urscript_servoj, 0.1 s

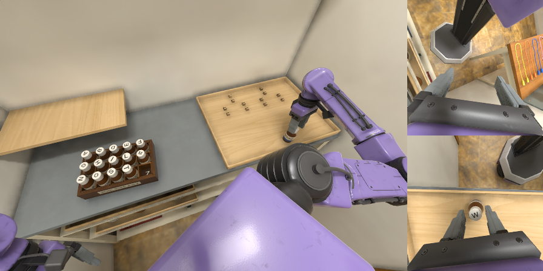R joints 109 139 77 112 -56 -133 36, 132 -622 100, -17 4 -98, 23 97 0, 46. L joints 167 0 10 139 22 -68 66, 239 200 165, -50 1 -86, -54 77 32, 94. Torso joints 736. Base. Head -44 55. Camera 102 -50 641, 41 -40 -82, -69 -72 0
servoj([1.9012, 2.4328, 1.3525, 1.9549, -0.9801, -2.3292, 0.6260]) # right
rq_move(131) # right
servoj([2.9096, -0.0013, 0.1750, 2.4243, 0.3795, -1.1847, 1.1473]) # left
rq_move(0) # left
set_torso([0.736])
set_base([0.000, 0.000, 0.0000])
set_head([-0.7677, 0.9633])

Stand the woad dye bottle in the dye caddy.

servoj([1.9527, 2.4468, 1.3028, 1.9475, -1.0340, -2.3199, 0.6084]) # right
set_base([0.000, 0.000, 0.0002])
